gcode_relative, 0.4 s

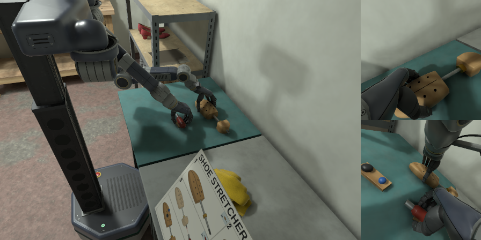R 415 -57 818, -1 0 -100, 100 10 -1, 40, tips 15 18 125, 21 72 125, 4 73 126, -13 72 121, -28 76 109. L 580 -13 823, 1 -26 -97, -100 -4 0, 76, tips 15 -3 124, 21 -95 125, 4 -94 125, -12 -93 121, -28 -92 108. Base. Camera 89 -847 1556, 29 70 -65, 94 -35 4

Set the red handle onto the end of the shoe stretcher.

T1 G91 G1 X0.0 Y0.0 Z0.0 A0.0 B0.0 C0.0 S28.8
T1 M100 (thumb) -0.9 5.6 0.0
T1 M100 (index) 0.0 -6.2 0.0
T1 M100 (middle) 0.0 1.3 0.1
T1 M100 (ring) 0.0 -5.0 0.0
T1 M100 (little) -0.1 -5.8 0.0
T2 G91 G1 X0.0 Y0.0 Z0.0 A0.0 B0.0 C0.0 S61.1
